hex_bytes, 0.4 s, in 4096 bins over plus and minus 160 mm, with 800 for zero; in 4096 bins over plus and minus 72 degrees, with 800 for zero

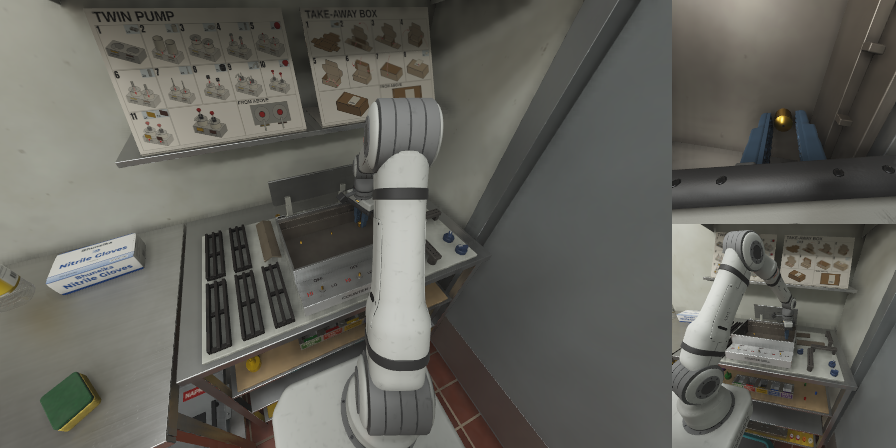R 89 580 632, 0 100 0, -63 0 78, 23. Base. Camera 1542, 0 68 73, 100 0 0

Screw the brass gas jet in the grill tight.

8028057FB8098072A0CAD800800800
